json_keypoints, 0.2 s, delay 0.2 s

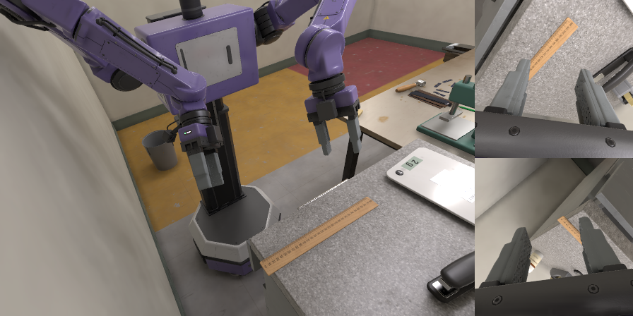R 479 -196 998, 67 -20 -71, -51 58 -64, 56. L 580 80 1016, 40 1 -91, 79 49 35, 53. Camera 879 -299 1387, -71 31 -64, 49 86 -13
{"right": {"points": [398.1, -171.9, 1083.4, 497.9, -218.3, 1022.2, 459.4, -174.5, 973.5]}, "left": {"points": [531.2, 79.1, 1126.1, 608.6, 98.0, 1029.3, 550.7, 61.9, 1003.4]}}

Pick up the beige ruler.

{"right": {"points": [379.8, -201.5, 1029.4, 495.3, -227.7, 990.3, 462.1, -204.4, 935.7]}, "left": {"points": [551.3, 33.9, 1096.4, 638.7, 31.3, 1008.0, 583.1, 17.6, 977.3]}}
